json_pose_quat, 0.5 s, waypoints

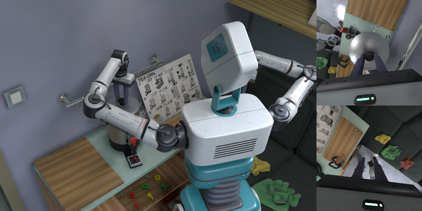R 369 -241 289, 0 0 -100, -61 -79 0, 32. L 483 338 288, 0 0 -100, 63 78 0, 35. Base. Camera -824 520 1384, 73 -21 -65, -26 -97 1
{"right": {"position": [0.369, -0.241, 0.289], "rotation": [0.001, -0.947, 0.322, 0.000], "gripper": 0.032}, "left": {"position": [0.483, 0.338, 0.288], "rotation": [0.002, 0.335, 0.942, 0.001], "gripper": 0.035}, "base": [0.000, 0.000, 0.000]}

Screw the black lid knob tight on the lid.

{"right": {"position": [0.370, -0.241, 0.289]}, "left": {"position": [0.483, 0.338, 0.280], "rotation": [0.002, 0.755, 0.656, 0.000], "gripper": 0.025}}
